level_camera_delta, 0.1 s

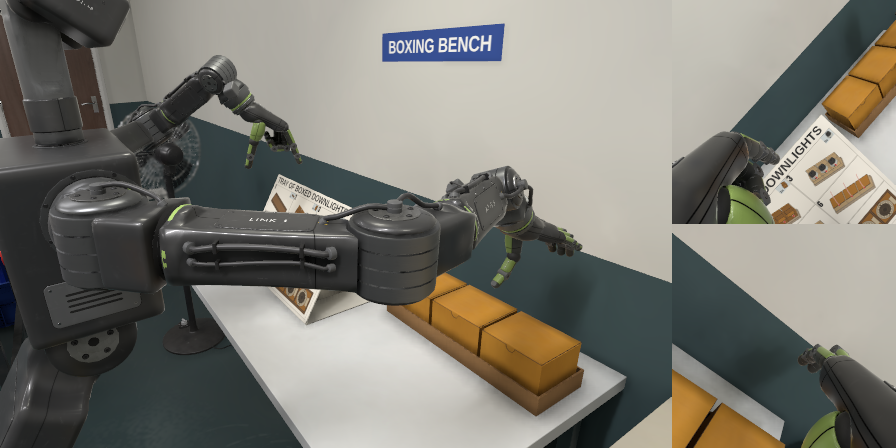R 334 384 735, 10 99 7, 84 -12 53, 96, tips 15 -36 106, 21 130 107, 4 131 108, -13 131 104, -31 125 83. L -151 233 1030, 0 100 0, -96 0 -28, 72, tips 15 12 123, 15 -105 124, 6 -43 74, -10 -41 66, -22 -39 59. Base. Camera 613, -1 36 93, 100 3 0

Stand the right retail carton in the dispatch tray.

done
